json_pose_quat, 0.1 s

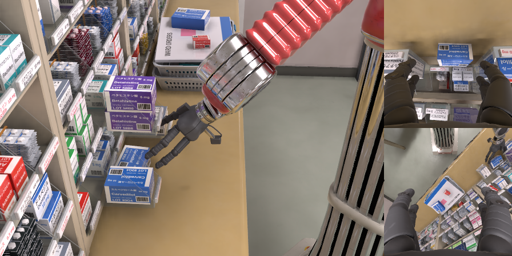R 516 50 642, 0 0 -100, 0 100 0, 126, tips 18 -74 147, 18 74 147, -18 74 147, -18 -74 147. L 399 470 103, 58 46 -67, -63 78 0, 125, tips 18 71 146, 18 -71 147, -18 -70 147, -18 71 147. Camera -354 1009 806, 62 -53 -58, -66 -76 -1
{"right": {"position": [0.516, 0.050, 0.642], "rotation": [0.000, 0.000, -1.000, 0.000], "gripper": 0.126, "thumb": [0.018, -0.074, 0.147], "index": [0.018, 0.074, 0.147], "middle": [-0.018, 0.074, 0.147], "ring": [-0.018, -0.074, 0.147]}, "left": {"position": [0.399, 0.470, 0.103], "rotation": [0.381, -0.305, 0.863, 0.134], "gripper": 0.125, "thumb": [0.018, 0.071, 0.146], "index": [0.018, -0.071, 0.147], "middle": [-0.018, -0.070, 0.147], "ring": [-0.018, 0.071, 0.147]}}

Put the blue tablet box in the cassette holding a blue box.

{"left": {"position": [0.400, 0.471, 0.101], "rotation": [0.382, -0.306, 0.861, 0.136], "thumb": [0.018, 0.071, 0.147], "index": [0.018, -0.070, 0.147], "ring": [-0.018, 0.070, 0.147]}}
